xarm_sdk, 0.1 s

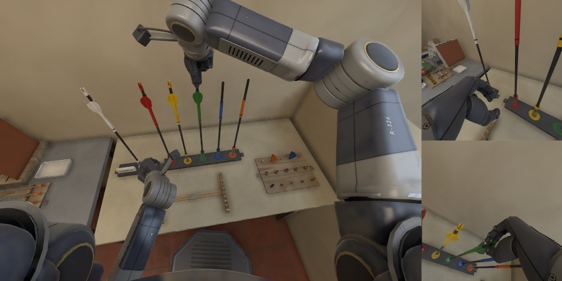R 542 63 502, 4 -4 -100, 100 8 3, 2, tips 15 36 124, 24 54 125, 6 53 125, -10 42 57, -22 41 52. L 386 214 217, 45 -10 -89, -42 -90 -11, 22, tips 16 -28 125, 24 -66 125, 7 -65 126, -10 -40 66, -21 -39 60. Base. Camera 106 3 790, 59 2 -81, 4 -100 0
right.set_servo_cartesian([542.1, 63.4, 501.8, 178.1, 2.4, 94.7])
right.set_gripper_position(21)
right.move_thumb(15.1, 36.2, 124.3)
right.move_index(23.7, 54.1, 125.4)
right.move_middle(5.8, 53.0, 125.1)
right.move_ring(-10.4, 42.2, 56.9)
right.move_little(-21.7, 41.3, 51.7)
left.set_servo_cartesian([385.8, 214.0, 217.1, -172.7, -26.7, -28.5])
left.set_gripper_position(196)
left.move_thumb(15.5, -28.4, 124.6)
left.move_index(24.2, -65.6, 125.0)
left.move_middle(6.7, -65.3, 125.5)
left.move_ring(-10.0, -40.3, 65.6)
left.move_little(-21.4, -38.8, 59.7)
base.move(0.0, 0.0, 0.0)

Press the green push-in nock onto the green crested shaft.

right.set_servo_cartesian([542.6, 63.3, 501.0, 178.2, 2.4, 94.5])
right.set_gripper_position(7)
right.move_thumb(15.1, 36.1, 124.3)
right.move_ring(-10.4, 43.2, 56.3)
right.move_little(-21.6, 42.2, 51.5)
left.set_servo_cartesian([386.0, 214.0, 216.9, -172.6, -26.7, -28.5])
left.set_gripper_position(202)
left.move_thumb(15.6, -28.2, 124.6)
left.move_index(24.1, -66.4, 125.0)
left.move_middle(5.9, -66.0, 125.7)
left.move_ring(-10.0, -40.3, 65.8)
left.move_little(-20.7, -38.9, 59.0)
